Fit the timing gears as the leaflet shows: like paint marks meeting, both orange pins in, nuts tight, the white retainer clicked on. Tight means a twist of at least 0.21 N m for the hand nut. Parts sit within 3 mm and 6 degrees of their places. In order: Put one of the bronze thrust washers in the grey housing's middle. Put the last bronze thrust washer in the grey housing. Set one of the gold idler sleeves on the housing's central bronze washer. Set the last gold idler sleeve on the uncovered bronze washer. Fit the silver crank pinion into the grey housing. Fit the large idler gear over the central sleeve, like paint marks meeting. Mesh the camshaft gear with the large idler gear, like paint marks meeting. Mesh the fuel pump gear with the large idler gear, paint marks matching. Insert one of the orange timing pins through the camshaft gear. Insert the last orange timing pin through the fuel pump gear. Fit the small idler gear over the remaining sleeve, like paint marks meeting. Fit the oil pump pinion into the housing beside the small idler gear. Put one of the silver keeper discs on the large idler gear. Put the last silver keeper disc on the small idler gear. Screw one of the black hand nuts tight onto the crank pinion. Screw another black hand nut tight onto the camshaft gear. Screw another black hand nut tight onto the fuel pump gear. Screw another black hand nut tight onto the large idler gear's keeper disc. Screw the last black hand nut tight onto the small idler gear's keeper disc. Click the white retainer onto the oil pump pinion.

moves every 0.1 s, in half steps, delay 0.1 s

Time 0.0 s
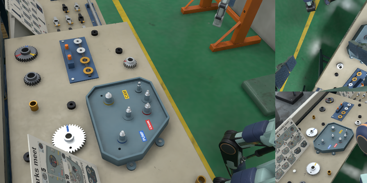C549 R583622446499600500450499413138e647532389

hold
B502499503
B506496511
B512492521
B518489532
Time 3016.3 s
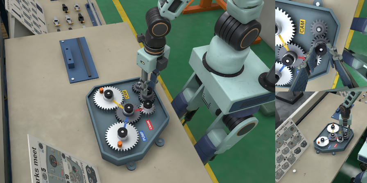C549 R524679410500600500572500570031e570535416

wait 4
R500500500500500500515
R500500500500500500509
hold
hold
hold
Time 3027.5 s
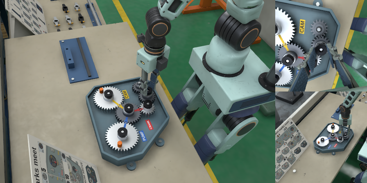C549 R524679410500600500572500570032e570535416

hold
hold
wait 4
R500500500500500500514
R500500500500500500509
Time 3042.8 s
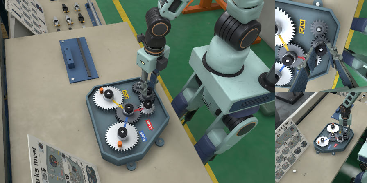C549 R524679410500600500572500570032e570535416

hold
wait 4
R500500500500500500514
R500500500500500500509
hold
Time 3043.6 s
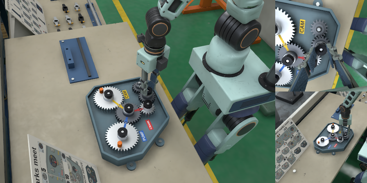C549 R524679410500600500572500570032e570535416

hold
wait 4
R500500500500500500478
hold
hold
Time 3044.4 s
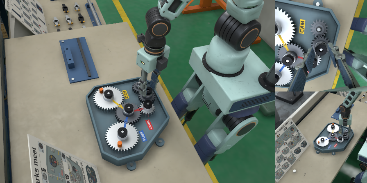C549 R524679410500600500572500570038e570535416

hold
hold
hold
hold
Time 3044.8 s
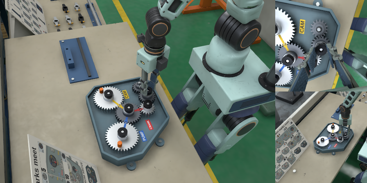C549 R524679410500600500572500570031e570535416

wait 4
R500500500500500500515
R500500500500500500509
hold
hold
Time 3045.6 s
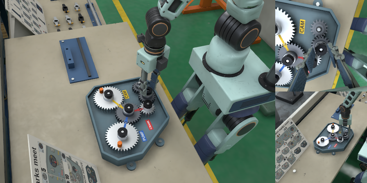C549 R524679410500600500572500570041e570535416

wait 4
R500500500500500500478
hold
hold
hold
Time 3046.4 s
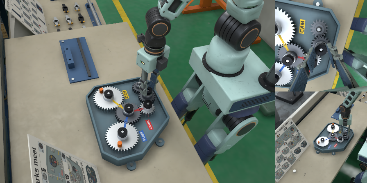C549 R524679410500600500572500570032e570535416

hold
hold
hold
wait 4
R500500500500500500515
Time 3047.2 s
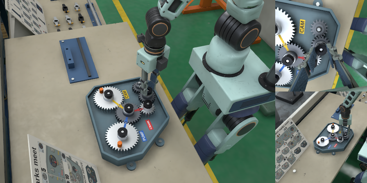C549 R524679410500600500572500570031e570535416

R500500500500500500509
hold
hold
hold
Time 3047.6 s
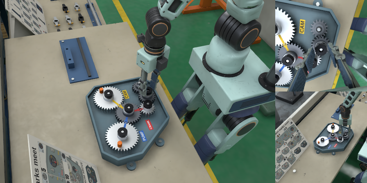C549 R524679410500600500572500570041e570535416

hold
hold
hold
R500500500500500500478
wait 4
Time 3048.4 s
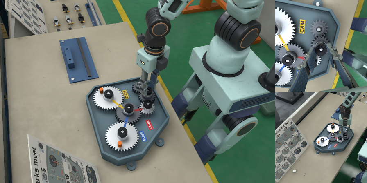C549 R524679410500600500572500570032e570535416

hold
hold
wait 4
R500500500500500500515
R500500500500500500509
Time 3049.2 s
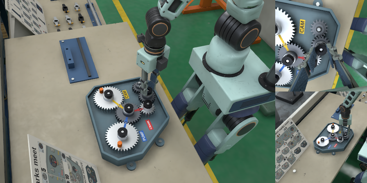C549 R524679410500600500572500570031e570535416

hold
hold
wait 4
R500500500500500500478
hold
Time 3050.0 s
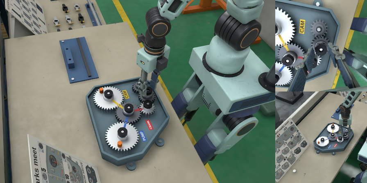C549 R524679410500600500572500570041e570535416

hold
hold
hold
hold
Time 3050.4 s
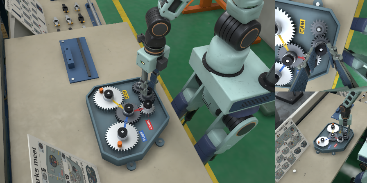C549 R524679410500600500572500570032e570535416

hold
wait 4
R500500500500500500514
R500500500500500500509
hold
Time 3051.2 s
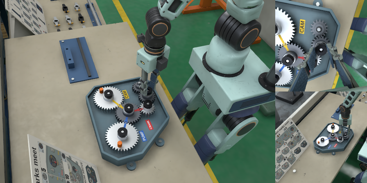C549 R524679410500600500572500570036e570535416

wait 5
R500500500500500500478
hold
hold
hold
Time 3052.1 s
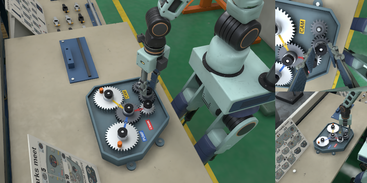C549 R524679410500600500572500570034e570535416

hold
hold
hold
hold
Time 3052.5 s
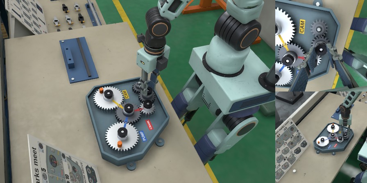C549 R524679410500600500572500570031e570535416

hold
hold
hold
R500500500500500500514
R500500500500500500509
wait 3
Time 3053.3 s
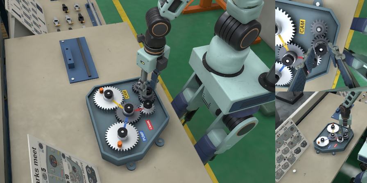C549 R524679410500600500572500570041e570535416

hold
hold
hold
R500500500500500500478
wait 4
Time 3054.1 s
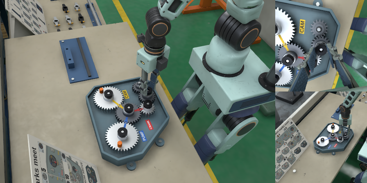C549 R524679410500600500572500570032e570535416

hold
hold
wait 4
R500500500500500500514
R500500500500500500509
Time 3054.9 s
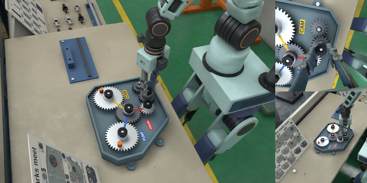C549 R524679410500600500572500570031e570535416

hold
hold
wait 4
R500500500500500500478
hold
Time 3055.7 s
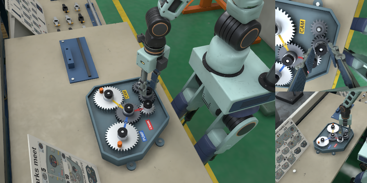C549 R524679410500600500572500570040e570535416

hold
hold
hold
hold
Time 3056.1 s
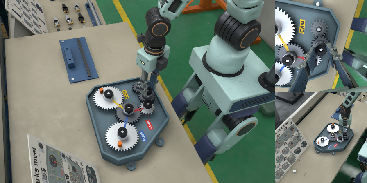C549 R524679410500600500572500570032e570535416

hold
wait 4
R500500500500500500515
R500500500500500500509
hold
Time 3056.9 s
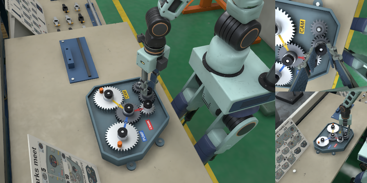C549 R524679410500600500572500570033e570535416

hold
hold
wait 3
R500500500500500500478
hold
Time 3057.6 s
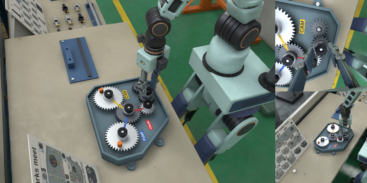C549 R524679410500600500572500570040e570535416

hold
hold
hold
hold
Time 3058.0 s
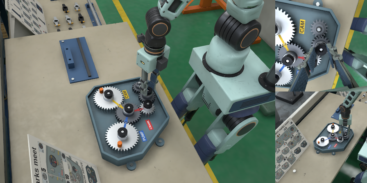C549 R524679410500600500572500570032e570535416

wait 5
R500500500500500500515
R500500500500500500509
hold
hold
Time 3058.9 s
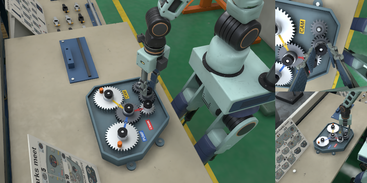C549 R524679410500600500572500570040e570535416

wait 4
R500500500500500500478
hold
hold
hold
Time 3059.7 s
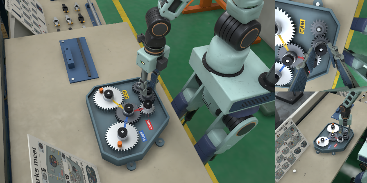C549 R524679410500600500572500570033e570535416

hold
hold
hold
hold
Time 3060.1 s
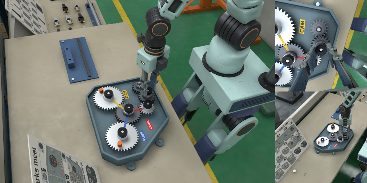C549 R524679410500600500572500570031e570535416

hold
hold
hold
R500500500500500500515
R500500500500500500509
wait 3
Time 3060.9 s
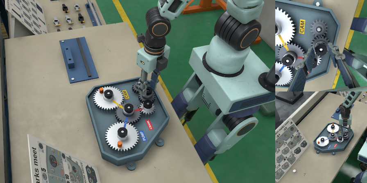C549 R524679410500600500572500570041e570535416

hold
hold
hold
R500500500500500500478
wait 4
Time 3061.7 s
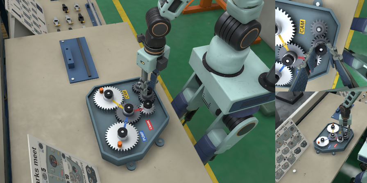C549 R524679410500600500572500570032e570535416

hold
hold
hold
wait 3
R500500500500500500515
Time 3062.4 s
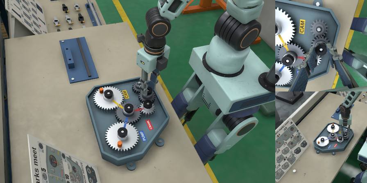C549 R524679410500600500572500570031e570535416

R500500500500500500509
hold
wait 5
R500500500500500500478
hold
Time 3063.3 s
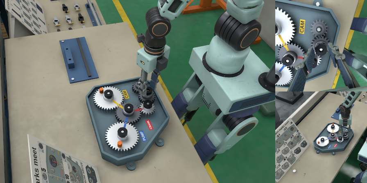C549 R524679410500600500572500570041e570535416

hold
hold
hold
hold
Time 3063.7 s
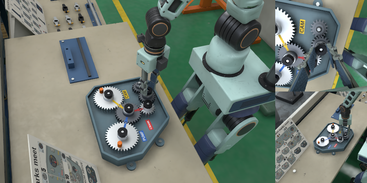C549 R524679410500600500572500570032e570535416

hold
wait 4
R500500500500500500515
R500500500500500500509
hold
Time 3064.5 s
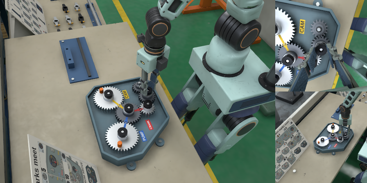C549 R524679410500600500572500570033e570535416

hold
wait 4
R500500500500500500478
hold
hold
